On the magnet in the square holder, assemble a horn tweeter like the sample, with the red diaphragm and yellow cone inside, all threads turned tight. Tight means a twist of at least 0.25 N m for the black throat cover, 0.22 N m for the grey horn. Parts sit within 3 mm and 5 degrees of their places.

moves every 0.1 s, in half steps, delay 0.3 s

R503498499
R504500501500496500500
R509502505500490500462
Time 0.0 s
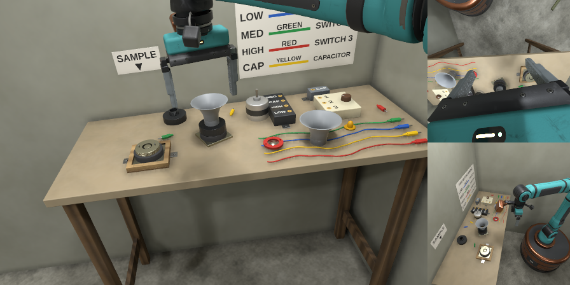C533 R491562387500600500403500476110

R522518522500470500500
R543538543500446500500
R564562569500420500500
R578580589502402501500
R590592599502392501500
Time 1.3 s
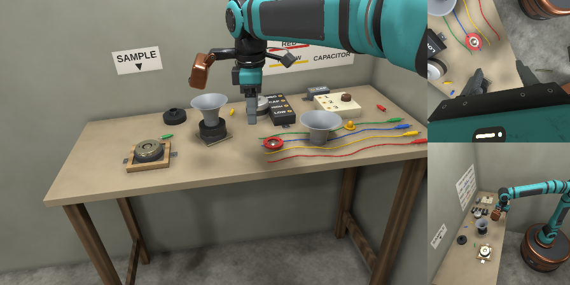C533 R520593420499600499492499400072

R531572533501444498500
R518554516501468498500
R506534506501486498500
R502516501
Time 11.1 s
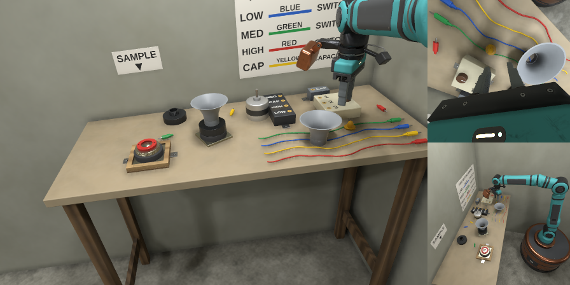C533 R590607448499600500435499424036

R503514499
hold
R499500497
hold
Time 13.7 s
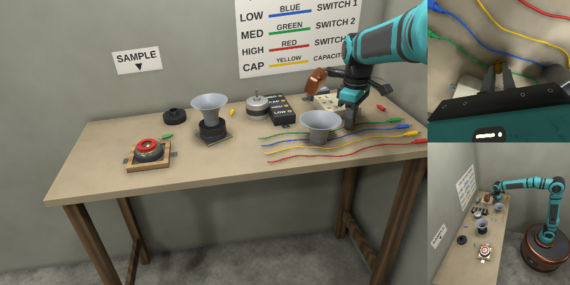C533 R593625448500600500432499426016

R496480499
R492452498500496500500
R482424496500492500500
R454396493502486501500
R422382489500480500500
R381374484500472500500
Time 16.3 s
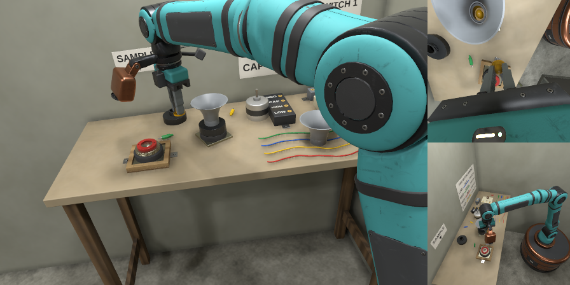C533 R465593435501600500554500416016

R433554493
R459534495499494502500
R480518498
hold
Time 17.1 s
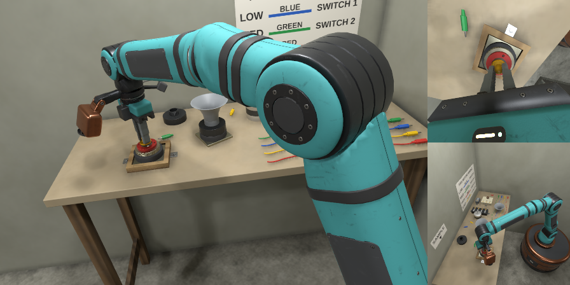C533 R440611433500600500565500424016

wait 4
R504498499
hold
R505496497
hold
hold
R504498499
R504500499
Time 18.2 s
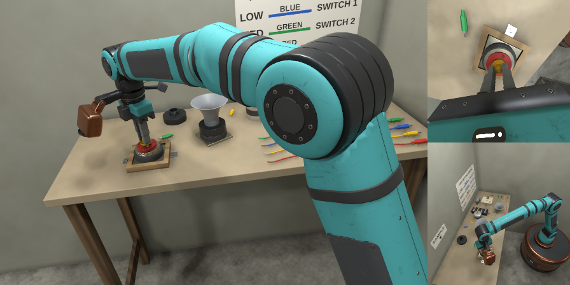C533 R441611433500600500565500424016

R506504500
R504506499
R503508499
R503508499
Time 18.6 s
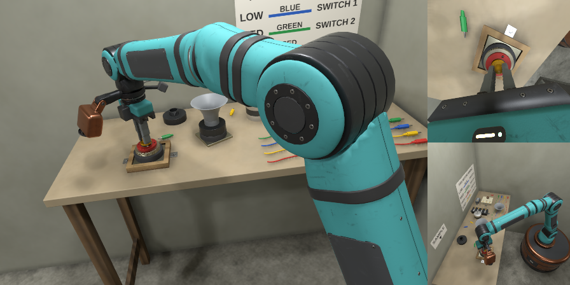C533 R441611433500600500565500424016

R503496499
hold
hold
hold
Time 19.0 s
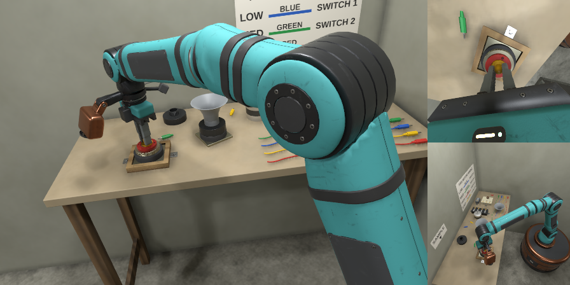C533 R441612433500600500565500424016

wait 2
R501496498
hold
R499498497
R499500497
R501504498
R501506498
R503506499
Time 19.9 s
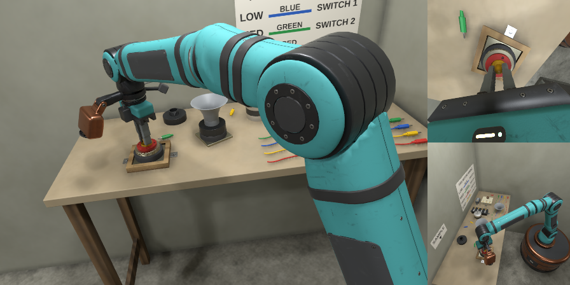C533 R441612433500600500565500424016

hold
hold
hold
R503498499500500500512
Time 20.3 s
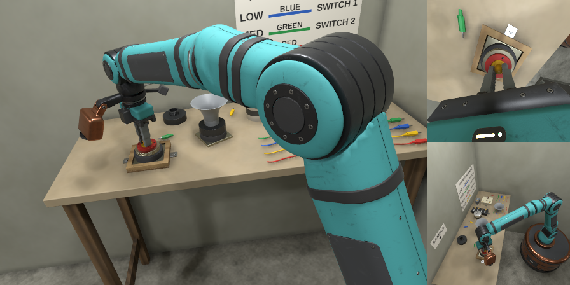C533 R441613432500600500565500424016

hold
hold
hold
hold
hold
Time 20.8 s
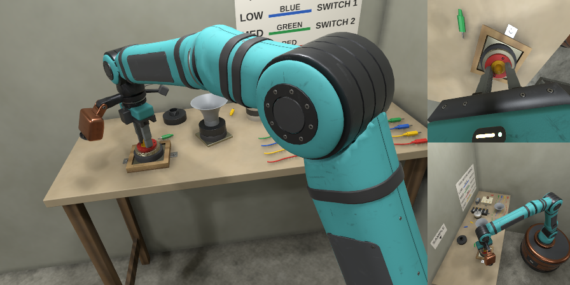C533 R441613432500600500565500424028

R501490498
R501480498
R501462503
R505448510500498500500
R510454533
R516468560500496500524
R525486597
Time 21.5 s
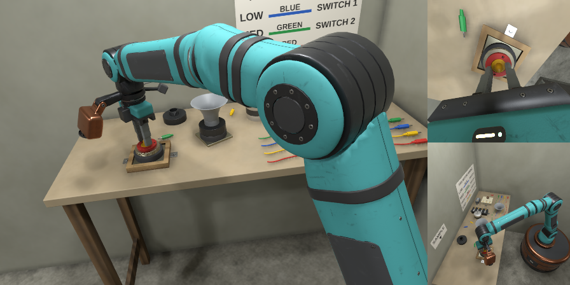C533 R441611433500600500565500424028

R531492624502496501500
R536496642500496500500
R538498649502496501500
R536498648501496498500
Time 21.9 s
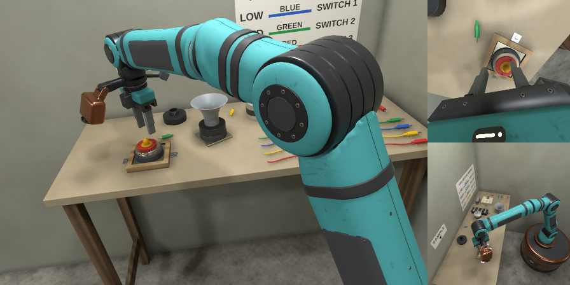C533 R443605441500600500566500425052

R534500640503496499500
R531510624
R527522604502498501500
R521532578
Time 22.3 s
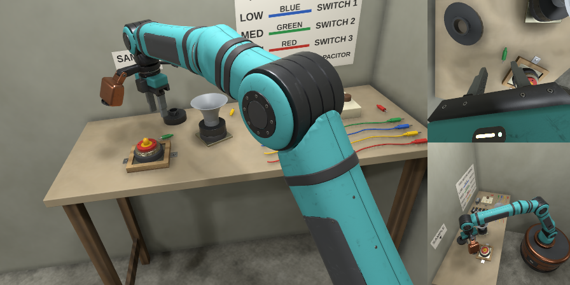C533 R449605466500600499568500426052

R516534556500498500500
R510528533
R505516516
R504506506
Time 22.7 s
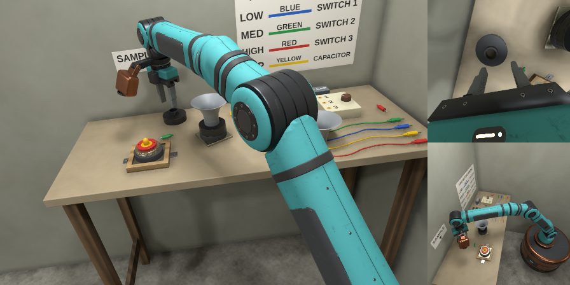C533 R453609486500600500569500427052

hold
hold
hold
hold
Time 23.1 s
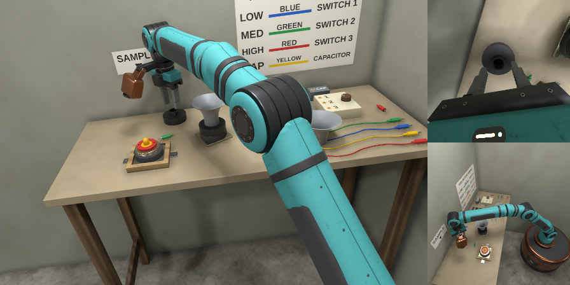C533 R454612489500600500569500428052

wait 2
R503502499
R503510499
R502524501
R502532501
R502532501
R503524499
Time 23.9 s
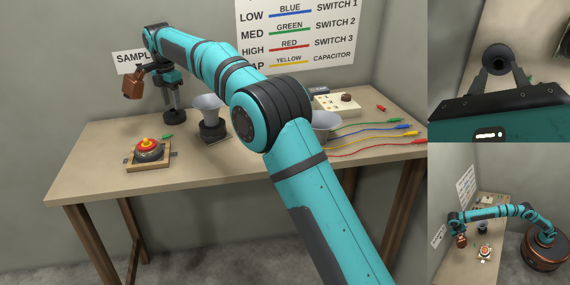C533 R454613489500600500569500428052

hold
hold
hold
R503498499500500500460
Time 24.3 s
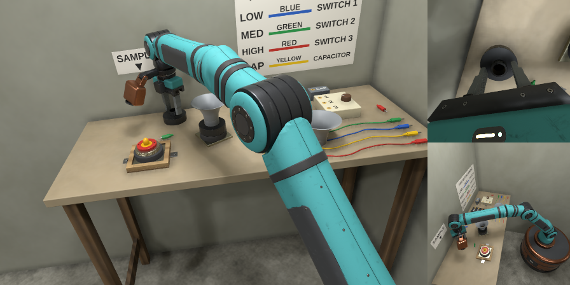C533 R454619490500600500569500428052

R503498499500500500460
R503498499500500500460
R501496498502500501466
hold
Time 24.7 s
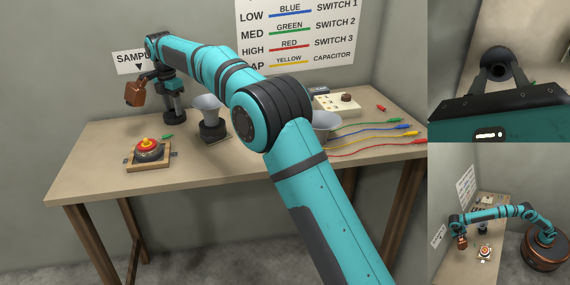C533 R454620490500600500569500428034

hold
R503496499500500500500
hold
hold
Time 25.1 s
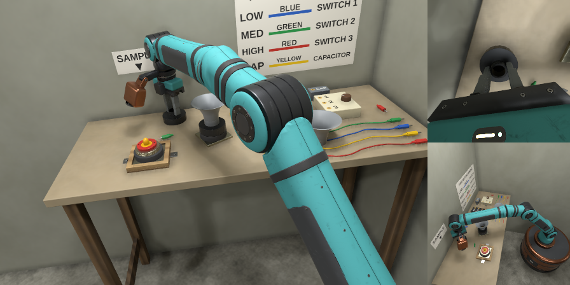C533 R454620490500600500569500428034

R503490499500498500500
R501480496500496500500
R501454492500488500500
R497426482500478500500
R491400455500464500500
R485392424500452500500
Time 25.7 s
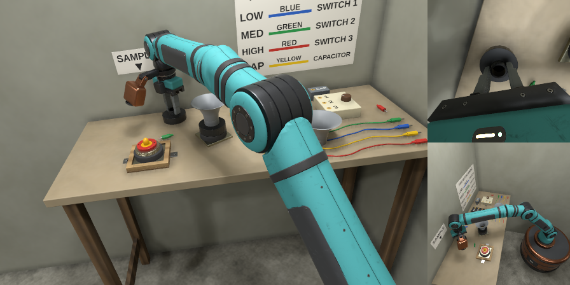C533 R454617489500600500571500430034

R477406385500438500500
R473430359500428500500
R469462343500422500500
R469482338498420499500
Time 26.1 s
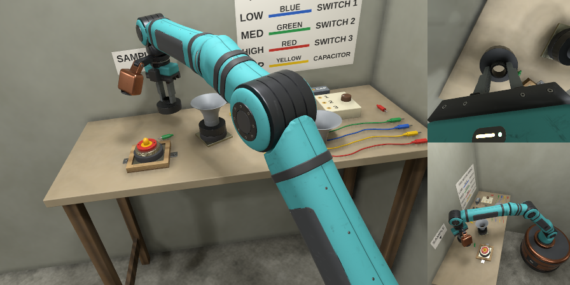C533 R452603482500600500584500446034

R468492347498422499500
R472496360498424499500
R477498383497428501500
R482502406497434501500
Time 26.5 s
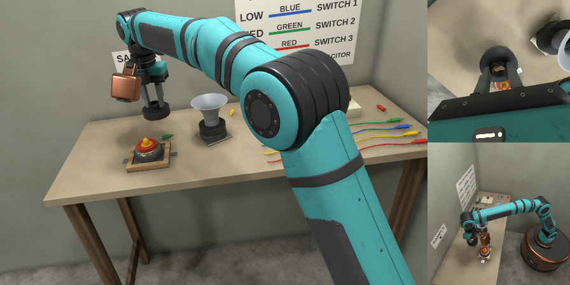C533 R446597453500600501600500494034

R489518436498444499500
R493534458500454500500
R497544478500466500500
R501544490500476500500
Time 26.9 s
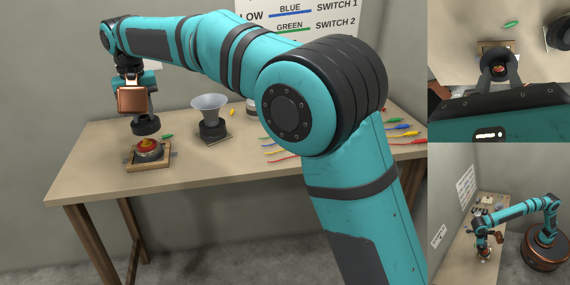C533 R442597437500600500595500530034

R502532494500486500500
R503520499
hold
R503500499
